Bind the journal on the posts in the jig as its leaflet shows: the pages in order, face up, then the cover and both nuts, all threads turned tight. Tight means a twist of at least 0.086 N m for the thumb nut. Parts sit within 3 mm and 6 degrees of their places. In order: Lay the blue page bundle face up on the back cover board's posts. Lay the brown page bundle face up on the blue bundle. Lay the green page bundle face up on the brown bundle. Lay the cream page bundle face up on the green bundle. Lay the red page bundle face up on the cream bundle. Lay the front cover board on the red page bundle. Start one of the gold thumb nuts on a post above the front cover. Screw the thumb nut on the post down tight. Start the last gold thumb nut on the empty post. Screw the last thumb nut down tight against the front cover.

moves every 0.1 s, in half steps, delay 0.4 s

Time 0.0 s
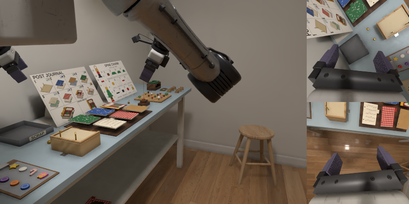C516 R492538479456586525517480597094e537526394 L366537488530583547538534414094e316544409

hold
R500494500 L500494500
R500482500e500482500 L500482500e500482500
R500464500e500464500 L500464500e500464500
R502452501e502454501 L500452500e501456503
R500450500e501456503 L500450500e499458506
R500454500e501458503 L500454500e500458504
R500460500e500460500 L500460500e500460500
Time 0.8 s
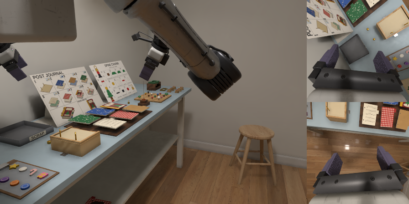C516 R492533479455586525517480597094e537522394 L366533488530583547538534414094e316540409

R500466500e498462499 L500466500e500460496
R500476500e498468496 L500478500e502464489
L500492500
hold
